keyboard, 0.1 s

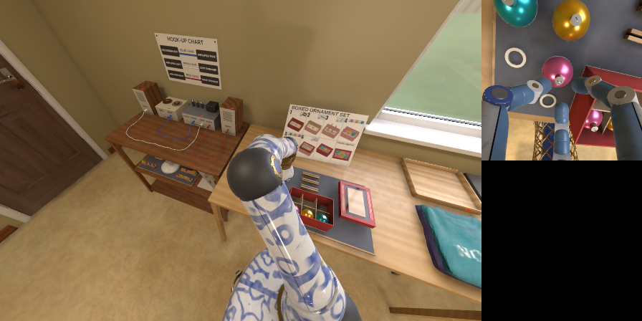R 190 646 422, 11 99 5, 81 -6 -59, 28, tips 0 -22 147, 19 11 147, -19 11 146. Base. Camera 761, 0 75 66, 100 0 0

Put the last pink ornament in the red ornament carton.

> f9 x4 thumb 0 2 0 index -3 -2 -1 middle 3 -2 0
